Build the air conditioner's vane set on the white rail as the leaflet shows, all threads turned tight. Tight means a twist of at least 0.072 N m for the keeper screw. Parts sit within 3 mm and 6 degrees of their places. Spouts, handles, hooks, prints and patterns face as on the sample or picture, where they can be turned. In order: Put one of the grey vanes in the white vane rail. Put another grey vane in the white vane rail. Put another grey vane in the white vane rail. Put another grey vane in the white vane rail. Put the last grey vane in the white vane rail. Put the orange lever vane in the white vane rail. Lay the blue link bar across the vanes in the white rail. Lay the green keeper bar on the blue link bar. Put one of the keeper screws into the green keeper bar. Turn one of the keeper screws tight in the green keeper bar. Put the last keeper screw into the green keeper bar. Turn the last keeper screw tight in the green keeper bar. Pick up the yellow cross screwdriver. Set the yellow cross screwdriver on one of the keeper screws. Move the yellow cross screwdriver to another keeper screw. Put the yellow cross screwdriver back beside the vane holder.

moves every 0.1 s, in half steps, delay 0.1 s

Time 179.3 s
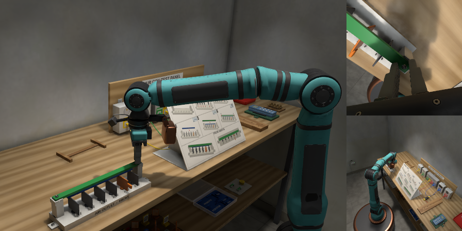C521 R475645503500600500474500597016

R504498500499378502500
R503498499499374502500
R503496500500372500500
R502496499500372500500
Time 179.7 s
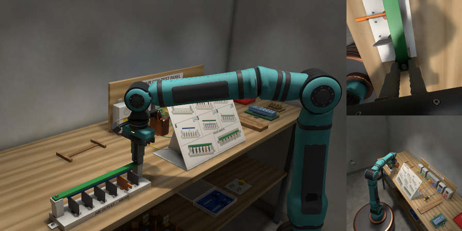C521 R475645503500600500417500556016

R502498499500372500500
R502498500500372502500
R504498500500372502500
R504496501500372502500
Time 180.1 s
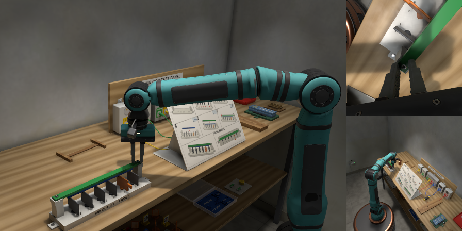C521 R475645503501600500402501479016

R502496501500372500500
R502496501500372500500
R503498500500372500500
R504498500498372501500
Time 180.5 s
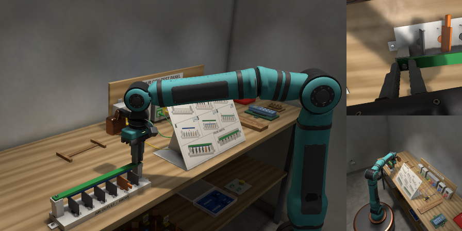C521 R475645503501600500448501415016

R504496499498372501500
R502496500498374500500
R502496500500374500500
R502498500500372502500
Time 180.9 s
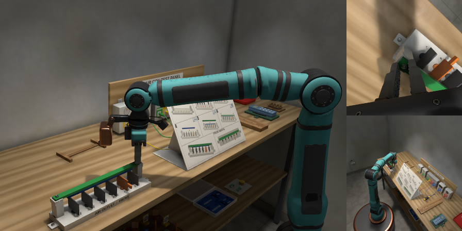C521 R475645503500600500525500403016

R503498499499372502500
R503498500500372500500
R503498500500372500500
R503498501500372500500
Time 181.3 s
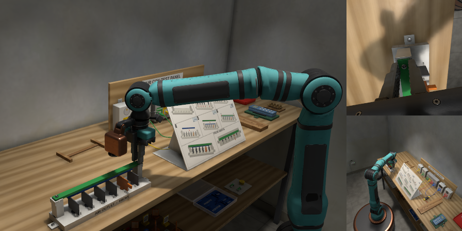C521 R475645503500600500587500451016

R503496501500372500500
R502496500500372500500
R502496500500372500500
R502498499500374500500
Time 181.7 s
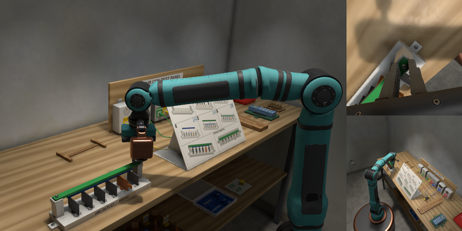C521 R475645503499600500596501529016

R503498499500374500500
R503498500501388498500
R503498500502410499484
R503496501500458500500
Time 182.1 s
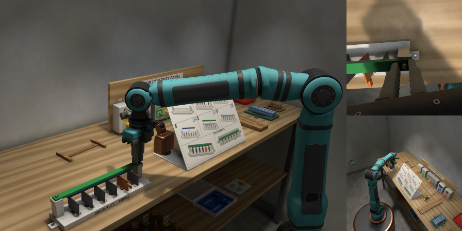C521 R475645503500600500548500588016

R502496499500512500500
R502496499500564500500
R502496499500600500500
R503496501500620500500
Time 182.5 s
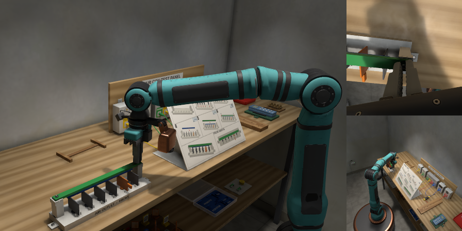C521 R475645503500600500544500590008

R503498500500626500500
R503498500500628500500
R503498499500628500500
R502498501499628502500
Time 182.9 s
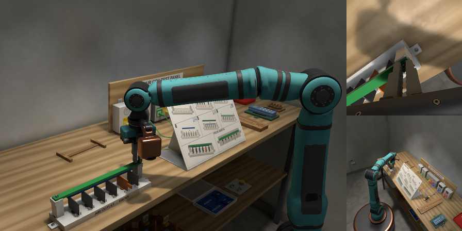C521 R475645503501600500594499533008

R502498500500628502500
R502498500500628502500
R502496499500626500500
R503496501500626500500
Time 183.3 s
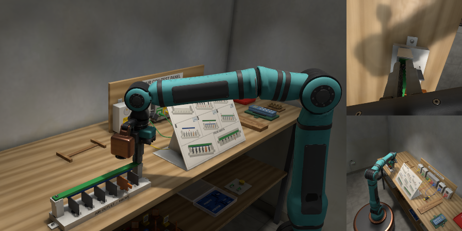C521 R475645503500600500589500455008

R503498500501628502500
R503498500502628501500
R502498501502628501500
R502498501500628500500
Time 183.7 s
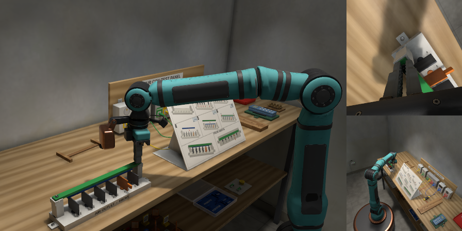C521 R475645503500600500530500405008

R502496500500628500500
R502496500502628500500
R502496499502628499500
R503496501502628499500
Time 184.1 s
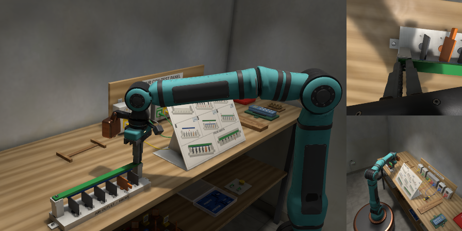C521 R475645503500600500452500412008

R503496500500626500500
R503496500500626500500
R502496501500628500500
R502496501501628498500
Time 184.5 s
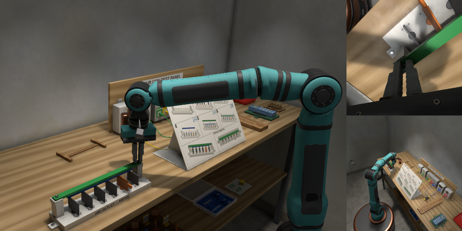C521 R475645503500600500404500473008

R502496500500628498500
R502496500500628500500
R502496499500628500500
R503496501500628500500
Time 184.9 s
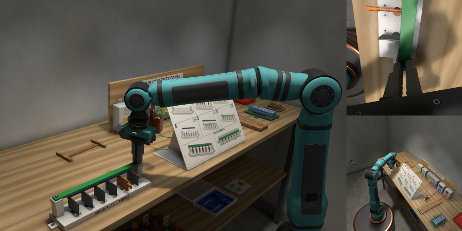C521 R475645503500600500414500551008

R503496500500618500500
R503496500500598500500
R502496501500568500500
R502496501500536500500
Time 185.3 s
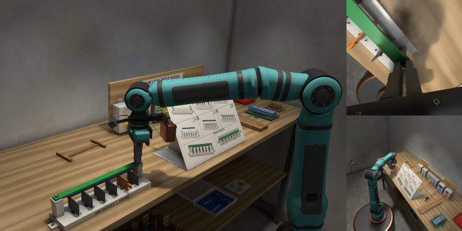C521 R475645503500600500471500596008

hold
hold
R502496500500500500500
hold
R502496500500488500510
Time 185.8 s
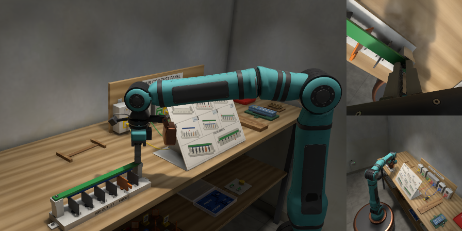C521 R475645503500600500486500599008

R502496500500466500508
R502496500500436500500
R504498499500404500500
R504498499500382500500
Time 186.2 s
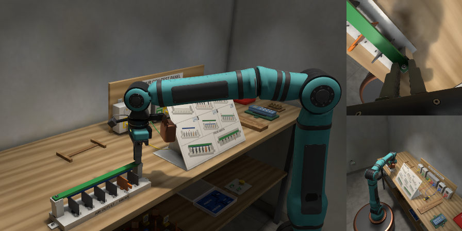C521 R475645503501600500462500592016

R503498499499372502500
R503496500499370502500
R503496500500370500500
R503496501501370502500
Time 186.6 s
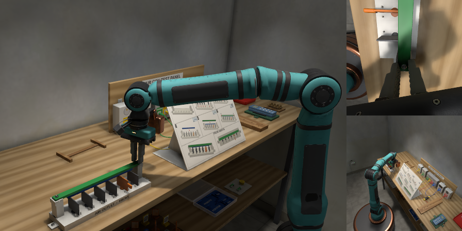C521 R475645503500600500407501537016

R502498499501370502500
R502498500500370502500
R504498501500368500500
R502498501500368500500
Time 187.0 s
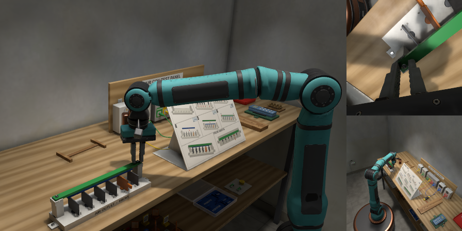C521 R475645503500600500409500458016

R503496499500370500500
R503496500499372501500
R504496499498388501500
R503498501498410501484
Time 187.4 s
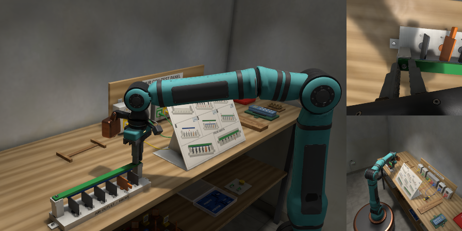C521 R475645503500600500469500405016

R502498500500462500500
R502498500500516500500
R502498500500572500500
R502498500500606502500
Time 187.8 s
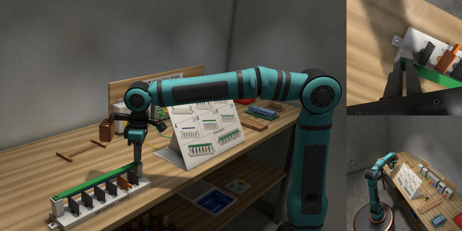C521 R475645503500600500486500401008

R502498500500624502500
R503498501502628499500
R503498501502630499500
R503498500501630499500
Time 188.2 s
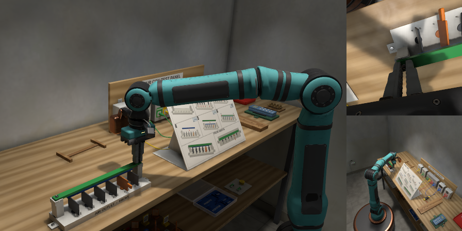C521 R475645503500600500421500438008

R502498501502630501500
R502498501500630500500
R502498500500632500500
R502498500500632500500
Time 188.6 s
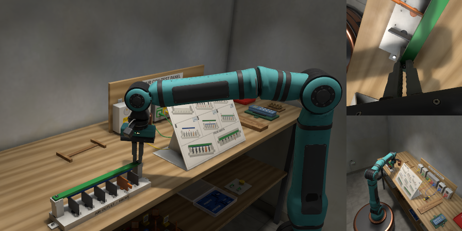C521 R475645503500600500401500516008

R502498499500630500500
R503498501500630500500
R503498500500624500500
R503498500498606499500
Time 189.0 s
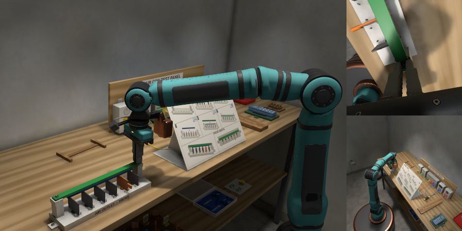C521 R475645503500600500444500583008

R503498499498578499500
R502498501500544500500
hold
R502496500500504500500
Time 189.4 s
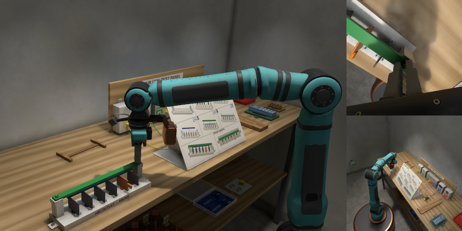C521 R475645503500600500485500599008

hold
hold
R502496500500500500510
hold
